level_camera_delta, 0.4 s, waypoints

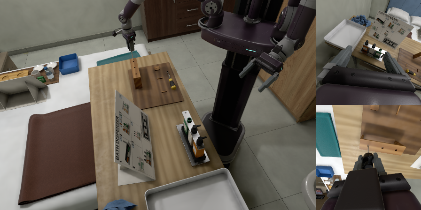R -240 833 1228, 0 100 0, 53 0 -85, 31. L 351 638 648, -72 55 -43, -52 0 86, 94. Base. Camera 1062, -5 76 65, 100 7 0

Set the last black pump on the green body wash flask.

R498491449500453499490 L500500500500500500500 B500500500
